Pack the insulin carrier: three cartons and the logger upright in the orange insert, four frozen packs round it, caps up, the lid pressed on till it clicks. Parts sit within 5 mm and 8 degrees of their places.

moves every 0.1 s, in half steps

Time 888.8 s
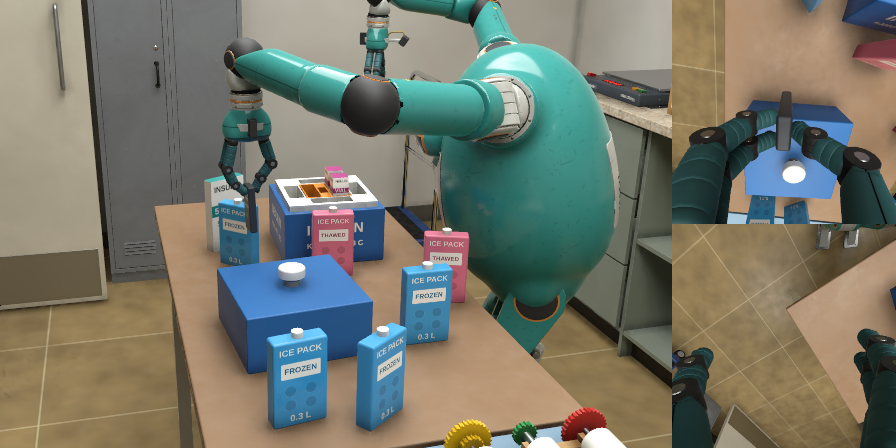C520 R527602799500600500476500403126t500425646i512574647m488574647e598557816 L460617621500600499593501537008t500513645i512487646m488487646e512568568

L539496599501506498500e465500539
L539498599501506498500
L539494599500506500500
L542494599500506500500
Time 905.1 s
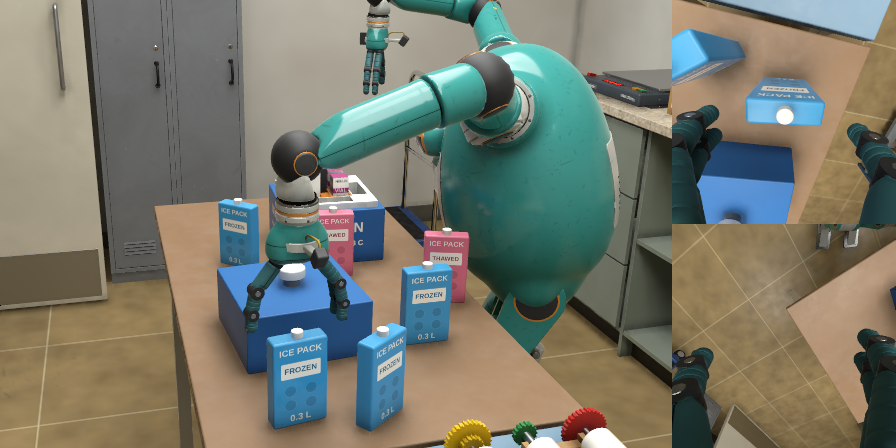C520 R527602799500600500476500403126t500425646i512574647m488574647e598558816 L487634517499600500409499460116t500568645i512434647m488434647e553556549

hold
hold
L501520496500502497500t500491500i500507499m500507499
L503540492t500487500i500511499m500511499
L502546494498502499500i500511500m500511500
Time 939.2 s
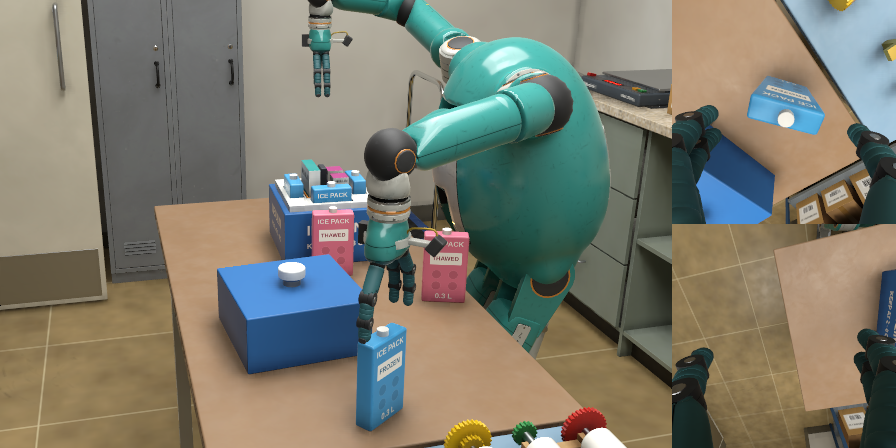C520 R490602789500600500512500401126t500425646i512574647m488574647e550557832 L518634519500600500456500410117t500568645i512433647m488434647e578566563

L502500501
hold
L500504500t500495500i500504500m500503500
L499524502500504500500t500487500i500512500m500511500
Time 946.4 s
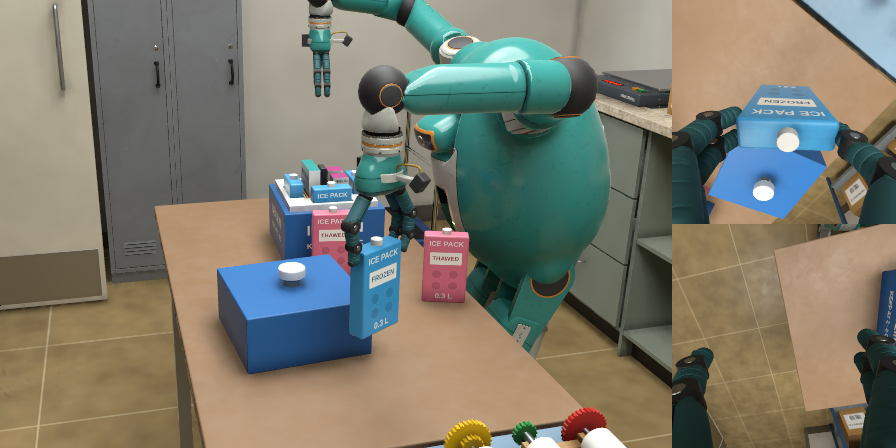C520 R490602789500600500512500401126t500425646i512574647m488574647e550557832 L515615541499600498429498430078t500551645i512455647m488455647e588559564

L485478607501510498500
L485480607501510498500
L485480607503510500500
L485480607503510500500
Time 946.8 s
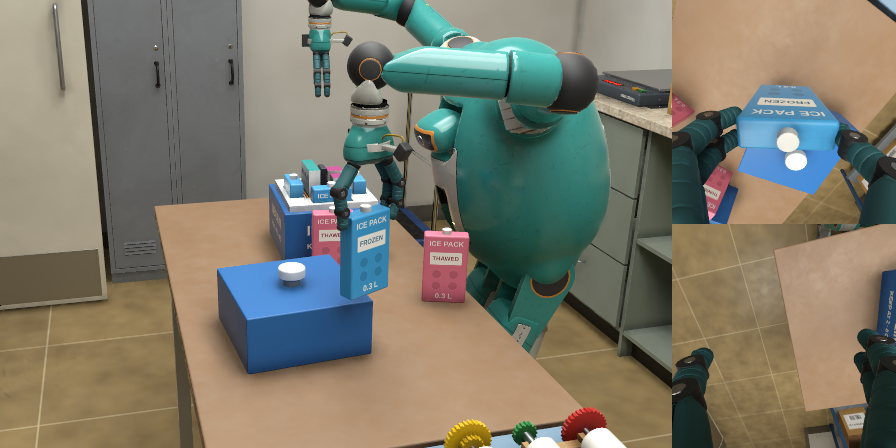C520 R490602789500600500512500401126t500425646i512574647m488574647e550557832 L512611564500600498424498435078t500551645i512455647m488455647e587558564

L483480606501510498500e471494505
L483478606500510500500
L483478606502510501500
L486480606501510498500
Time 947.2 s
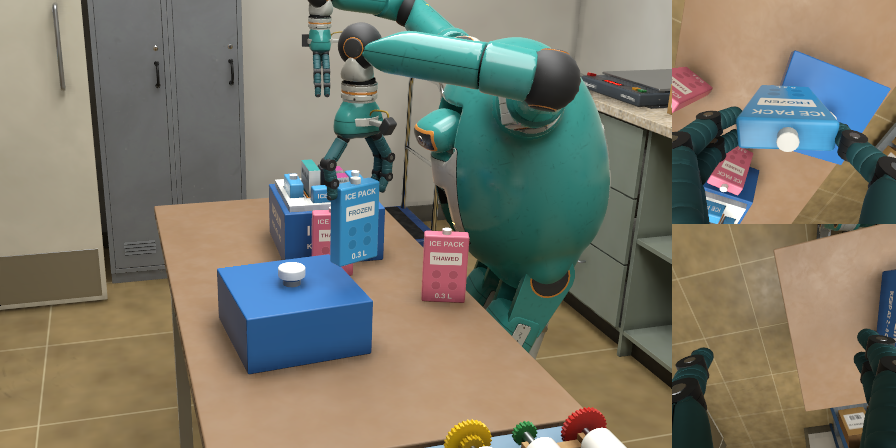C520 R490602789500600500512500401126t500425646i512574647m488574647e550557832 L508606588499600498419498441078t500551645i512455647m488455647e580557565

L486478606501510498500
L483478606501510498500
L483480606501510498500
L483480606502510501500e428490530
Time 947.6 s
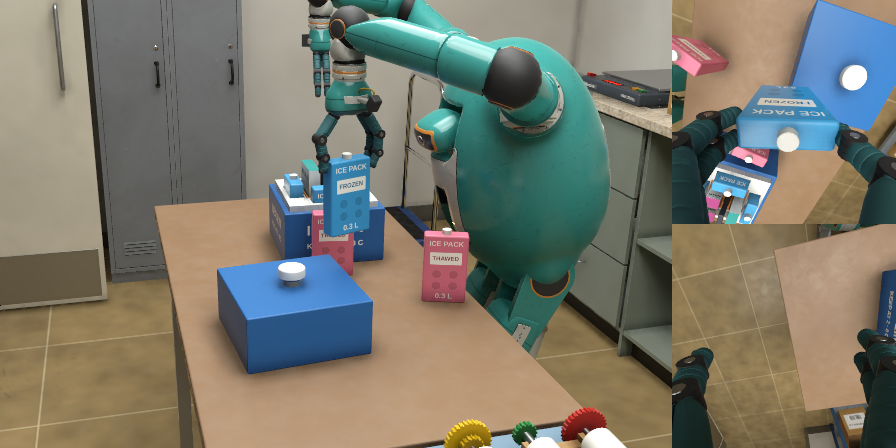C520 R490602789500600500512500401126t500425646i512574647m488574647e550557832 L505602608500600499416499446078t500551645i512455647m488455647e565557569

L484478605502512501500e429486536
L484478605500510500500e427486542
L483480606501510498500e422488551
L483478606501510498500e424486558
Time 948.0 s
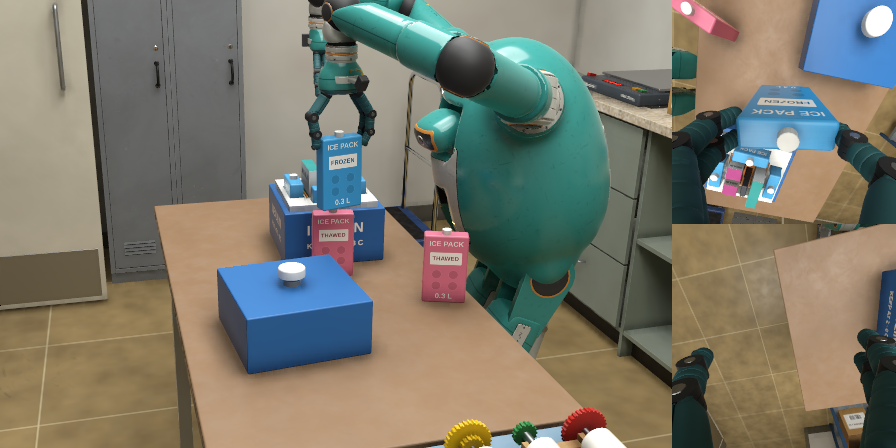C520 R490602789499600500512500401126t500425646i512574647m488574647e550557832 L501598635500600499411499454078t500551645i512455647m488455647e548554579

L483480606500510500500e428486563
L483478606502510501500e433484570
L483478606502510501500e438482576
L484478605500510500500e443482583
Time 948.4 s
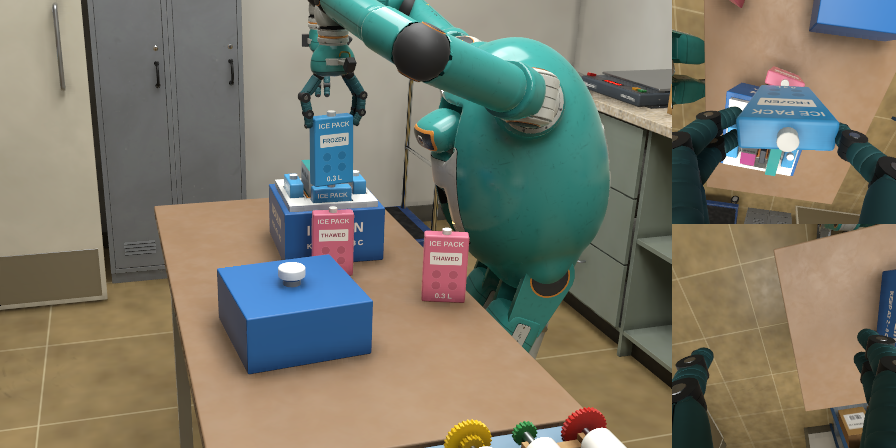C520 R490602789500600500512500401126t500425646i512574647m488574647e550557832 L498594655500600499408500460078t500551645i512455647m488455647e533550594

L484478605500510500500e448484586
L485478607502512501500e455482590
L485482607503510500500
L483478606502510501500
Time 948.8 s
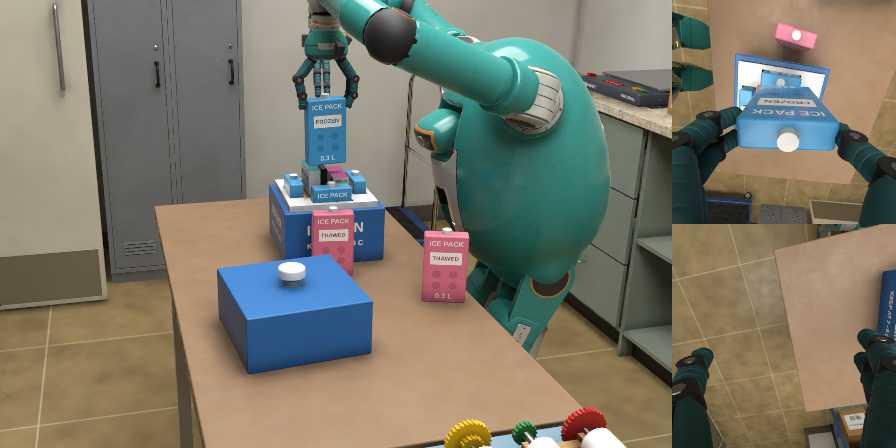C520 R490602789500600500512500401126t500425646i512574647m488574647e549558832 L494590679500600499405500468078t500551645i512455647m488455647e522547614

L483482606500510500500
L484500605500510500500
L485520600502510501500
L488552577502508501500
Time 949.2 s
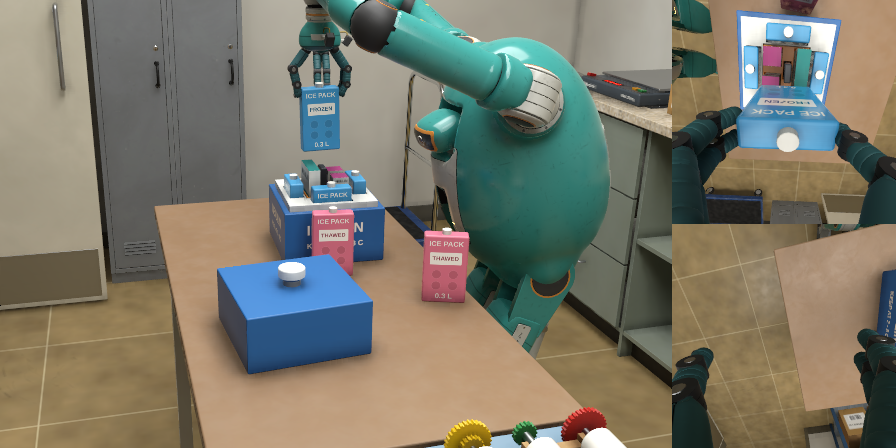C520 R490602790500600500512500401126t500425646i512574647m488574647e550558832 L491590705501600499403501476078t500551645i512455647m488455647e517546637

L492576549502504501500
L496580522
L498566506
L500538500
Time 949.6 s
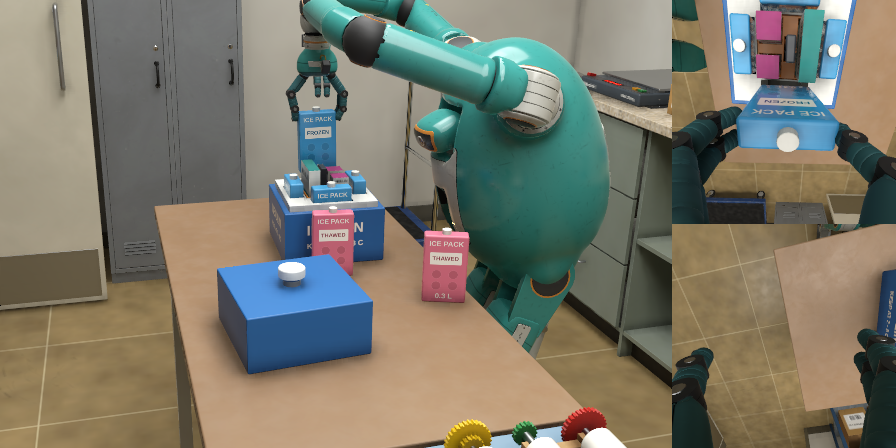C520 R490602789500600500512500401126t500425646i512574647m488574647e550558832 L489606712500600500403500478078t500551645i512455647m488455647e514554641

L501514498
hold
hold
hold
L501500498
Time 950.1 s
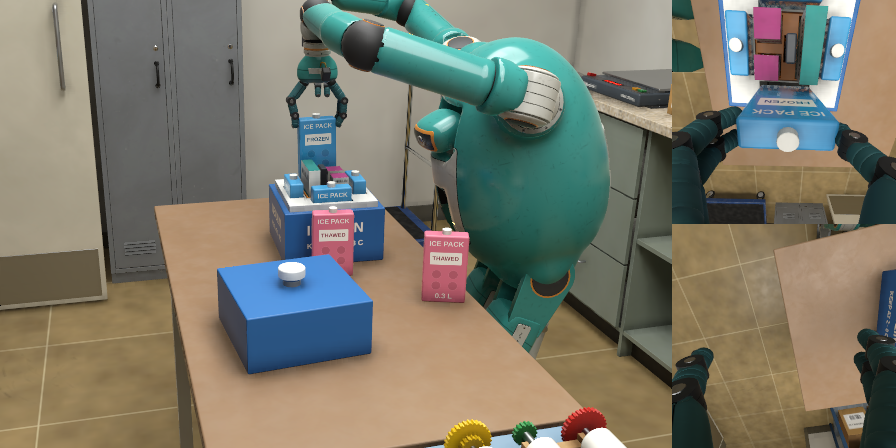C520 R490602789500600500512500401126t500425646i512574647m488574647e550558832 L489608711500600500403500478078t500551645i512455647m488455647e514555641

L503504500499502502500
L504506498
L504508498500500503500
L501510498
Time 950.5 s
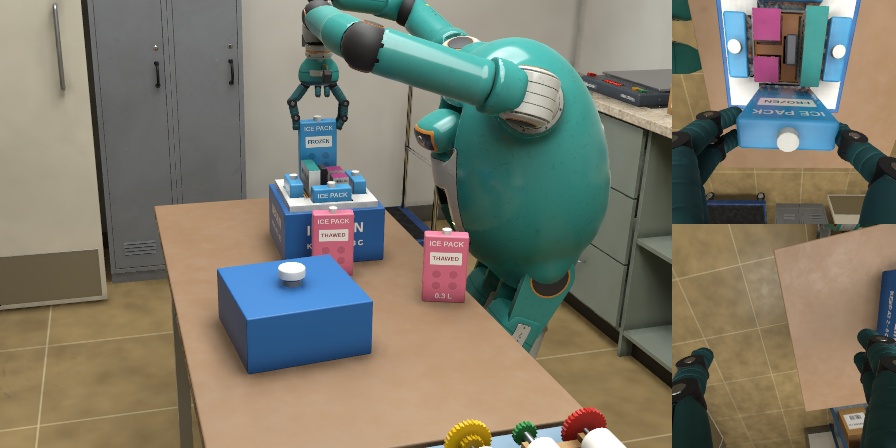C520 R490602789500600500512500401126t500425646i512574647m488574647e550558832 L490610711499600500402499478078t500551645i512455647m488455647e514556640

L500510500500500500500
L500506500
hold
hold
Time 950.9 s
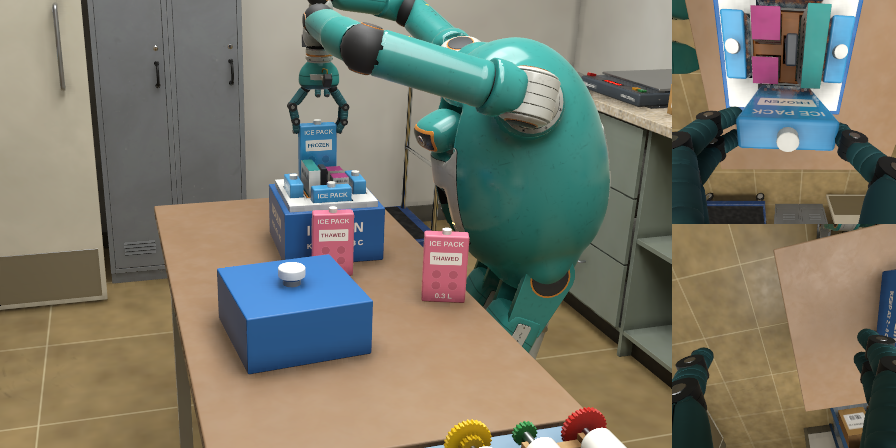C520 R490602789500600500512500401126t500425646i512574647m488574647e550558832 L490611711499600500402499478078t500551645i512455647m488455647e514557640

L500514500
L500530500
L500546500
L502554501
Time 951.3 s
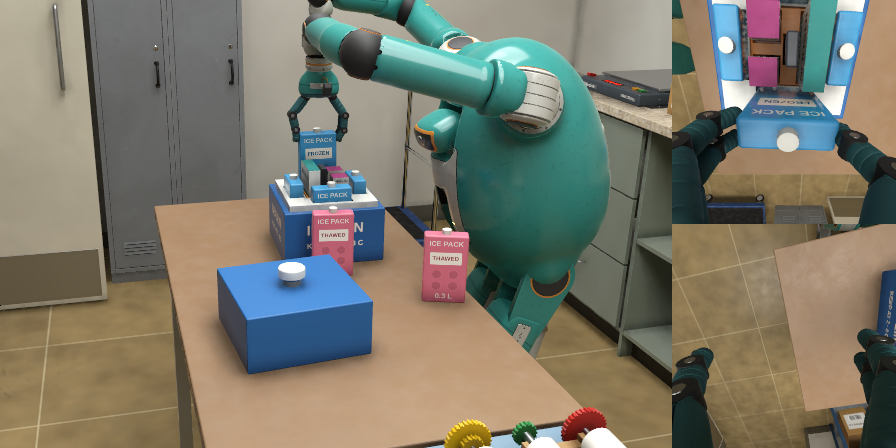C520 R490602789500600500512500401126t500425646i512574647m488574647e550558832 L490618711499600500402499478078t500551645i512455647m488455647e513560639

L500562500
L500562500
L501558498
L500550500
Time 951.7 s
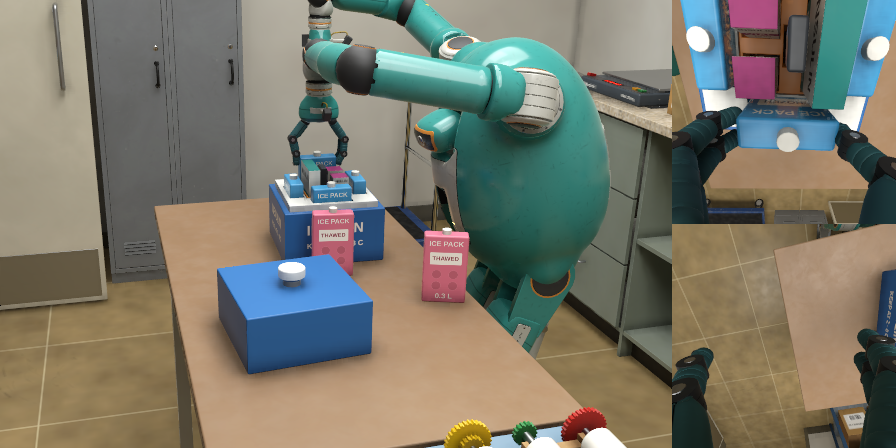C520 R490602789500600500512500401126t500425646i512574647m488574647e550558832 L490631711499600500402499478078t500551645i512455647m488455647e511567639

L500538500
L500526500
L500512500
hold
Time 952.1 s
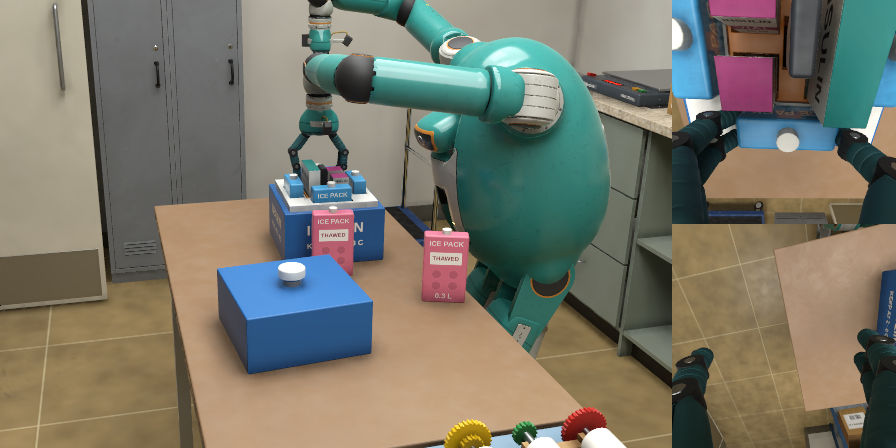C520 R490602789499600500512500401126t500425646i512574647m488574647e550557832 L490637711499600500402499479078t500551645i512455647m488455647e511570639

hold
Lt500476498i500521497m500520498
L498500499t500492500i500507500m500507500
Lt500501500i500499500m500499500
L498496499t500502500i500498500m500498500
L499474502t500503500i500497500m500497500
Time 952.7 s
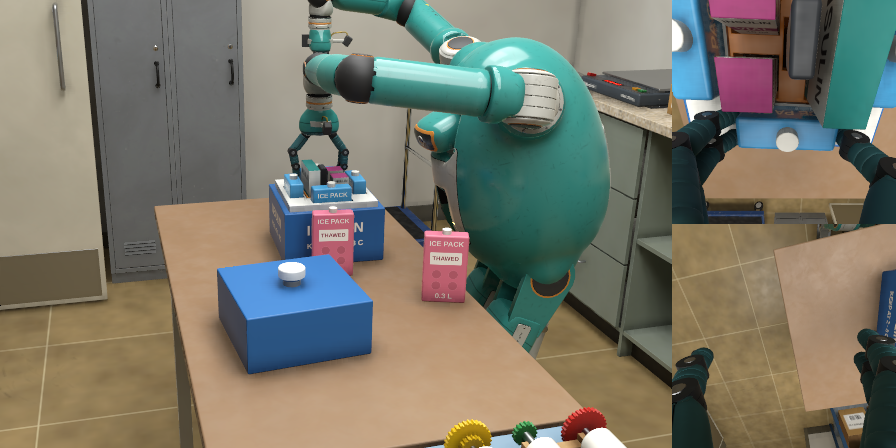C520 R490602789500600500512500401126t500425646i512574647m488574647e550558832 L490637711499600500402499479082t500553645i512453647m488453647e511570639

L500448497t500504500i500496500m500496500
L499430479t500507500i500490500m500490500
L498430453500498500500t500503500i500492500m500492500
L495450425
